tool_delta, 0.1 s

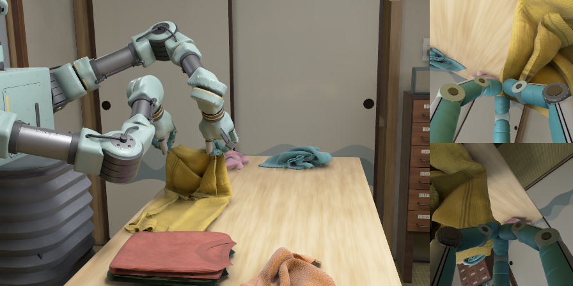R -154 315 1490, 13 76 63, -23 -60 77, 0, tips 0 -10 144, 5 2 142, -6 3 143. L 9 316 1455, 12 77 63, -58 57 -58, 2, tips 0 11 143, 8 -3 142, -8 -4 142. Base. Camera 1290, -1 20 98, 100 3 0

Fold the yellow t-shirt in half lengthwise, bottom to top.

R500501502500500500511t500517490i481490486m521488484 L500499502500500500502t500486492i481510487m520510486 B500499500
